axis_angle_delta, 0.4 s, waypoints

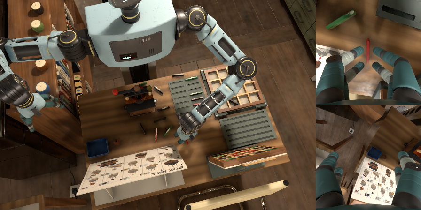R 286 -395 353, 0 0 -100, -50 87 0, 112, tips 19 -66 131, 19 66 131, -19 66 131, -19 -66 131. L 422 136 41, 0 0 -100, -24 97 0, 17, tips 18 16 131, 19 -17 131, -19 -17 131, -19 16 131. Base. Camera 686 -37 1232, -35 6 -93, 23 97 -2

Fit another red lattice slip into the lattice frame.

right position: 0.0 0.0 0.0; ring: 0.0 0.0 0.0
left position: 0.1 0.0 -2.9; gripper: 1.8; thumb: 0.0 0.0 0.1; index: 0.0 -0.1 0.0; middle: 0.0 -0.1 0.0; ring: 0.0 0.1 -0.1
base: 0.0 0.0 0.0
